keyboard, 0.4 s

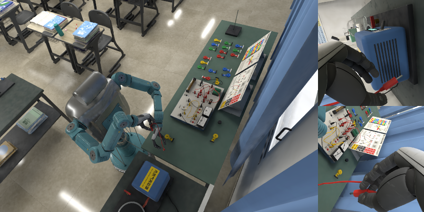R -172 1040 518, 36 89 -27, 59 0 81, 5, tips 15 35 124, 24 54 125, 7 56 126. L -146 1418 556, 51 57 -64, 78 0 62, 30, tips 15 -24 125, 24 -69 125, 6 -69 126. Base. Camera 1607, -10 84 53, 99 12 0

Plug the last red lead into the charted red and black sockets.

R> x5 L> a9 r9 w11
